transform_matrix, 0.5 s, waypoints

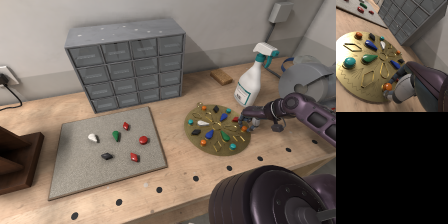R 201 -549 903, 0 0 -100, 100 1 0, 10, tips 12 22 104, 13 52 105, 6 38 53, -8 35 47, -18 35 42. Base. Head -43 46. Camera 108 -58 1407, 51 -47 -72, -68 -73 0
matrix: -0.012 1.000 0.000 0.201 1.000 0.012 -0.001 -0.549 -0.001 0.000 -1.000 0.903; gripper: 0.010; thumb: 0.012 0.022 0.104; index: 0.013 0.052 0.105; middle: 0.006 0.038 0.053; ring: -0.008 0.035 0.047; little: -0.018 0.035 0.042
base: 0.000 0.000 0.000
head: -0.751 0.805

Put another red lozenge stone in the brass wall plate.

matrix: -0.148 0.988 -0.031 0.230 0.989 0.148 -0.020 -0.505 -0.015 -0.034 -0.999 0.940; gripper: 0.023; thumb: 0.012 0.016 0.104; index: 0.013 0.063 0.105; middle: 0.005 0.037 0.061; ring: -0.008 0.034 0.052; little: -0.018 0.033 0.049
head: -0.749 0.805
